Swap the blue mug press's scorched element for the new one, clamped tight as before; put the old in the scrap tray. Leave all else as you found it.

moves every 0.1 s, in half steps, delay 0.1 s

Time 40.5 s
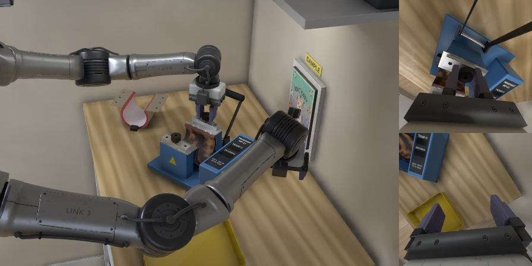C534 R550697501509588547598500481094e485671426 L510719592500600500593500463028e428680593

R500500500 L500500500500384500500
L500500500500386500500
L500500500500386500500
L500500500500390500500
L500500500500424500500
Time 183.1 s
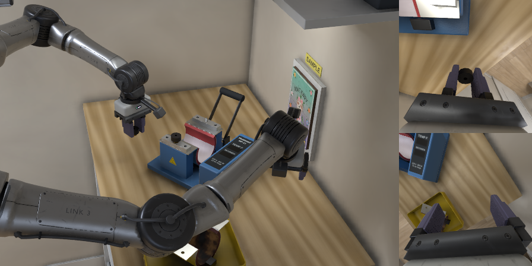C534 R550698501509588547598500481094e485671426 L458725583499600500431499427028e388660621

L551482510500410500500
L553484509502408499500
L552486507502408499500
L553486509500408500500
L551486510500408500500
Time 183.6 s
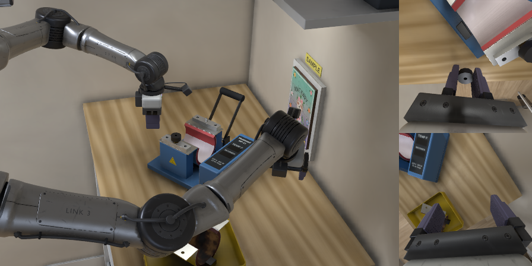C534 R549698501509588547598500481094e485671426 L470721585500600500502500400028e397660619

L553484509500408500500
L552484507500408500500e543498482
L553484509502408499500
L551486510503408501500
L550486508500408500500
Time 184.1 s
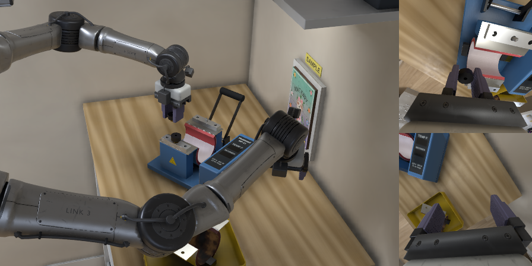C534 R550697501509588547598500481094e485671426 L485717588500600499578500438028e408661614

L552484507500408500500
L551484510500408500500
L553486509502408499500
L553486509502408499500
L550486508500410500500
